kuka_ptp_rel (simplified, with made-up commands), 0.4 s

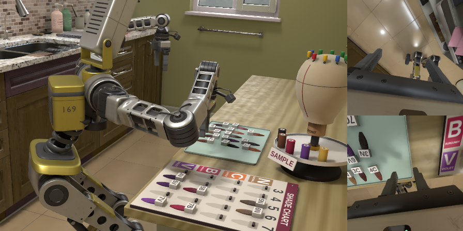R joints 86 67 -61 120 -78 112 92, 352 -282 82, 0 0 -100, -60 -80 0, 39. L joints 148 57 -129 94 119 -102 29, 405 343 180, 0 0 -100, 0 -100 0, 110. Torso joints 225. Base. Camera -238 -1503 568, 35 89 -31, 94 -35 5

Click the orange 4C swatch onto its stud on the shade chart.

R: PTP_REL {A1 3.80, A2 -14.35, A3 -12.37, A4 -9.39, A5 -5.45, A6 -7.27, A7 2.75}
L: PTP_REL {A1 0.31, A2 -0.10, A3 -0.42, A4 0.07, A5 0.16, A6 0.18, A7 -0.05}
